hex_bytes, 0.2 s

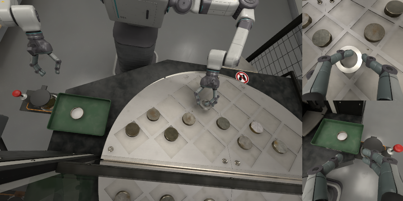R -421 696 362, 10 77 -63, -99 0 -15, 47, tips 0 -33 145, 12 32 146, -12 32 146. L 365 733 238, -6 62 -79, -97 13 18, 39, tips 0 30 144, 12 -6 140, -12 -48 146. Camera 880, 10 94 31, 99 -11 0

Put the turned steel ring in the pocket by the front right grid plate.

8008008008008008009EC8008008008008008008008008007DB7BE8407F68177F5CDC800800800800800800800800800
